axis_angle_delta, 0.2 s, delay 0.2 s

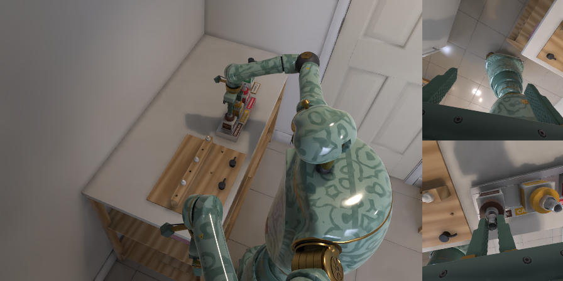R 344 -554 163, 0 0 -100, -25 -97 0, 16. L 350 218 408, 0 0 -100, 0 -100 0, 110. Base. Camera 300 563 1292, 7 -63 -77, -99 -15 3

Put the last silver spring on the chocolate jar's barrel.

right position: 0.1 0.2 -0.8; gripper: 1.2
left position: 0.0 0.0 0.0
base: 0.0 0.0 0.0
